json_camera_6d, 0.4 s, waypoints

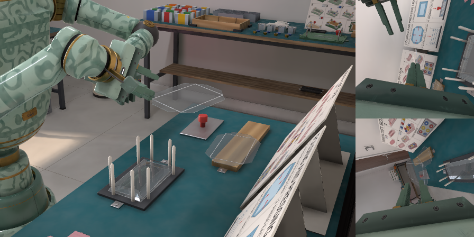R -61 -76 899, 59 20 78, -35 94 2, 24. L -72 -59 1029, 71 39 -58, -10 88 47, 0. Base. Camera 583, 2 -91 -41
{"right": {"position": [-0.061, -0.076, 0.899], "rotation": [0.731, 0.285, -0.620, -0.346, 0.938, 0.024], "gripper": 0.024}, "left": {"position": [-0.072, -0.059, 1.029], "rotation": [-0.692, 0.272, -0.669, -0.104, 0.879, 0.465], "gripper": 0.000}, "base": [0.000, 0.000, 0.000]}

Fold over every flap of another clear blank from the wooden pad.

{"right": {"position": [-0.048, -0.020, 0.945], "rotation": [0.738, 0.351, -0.576, -0.099, 0.901, 0.422], "gripper": 0.024}, "left": {"position": [-0.072, -0.059, 1.029], "rotation": [-0.692, 0.272, -0.669, -0.104, 0.879, 0.465], "gripper": 0.000}, "base": [0.000, 0.000, 0.000]}
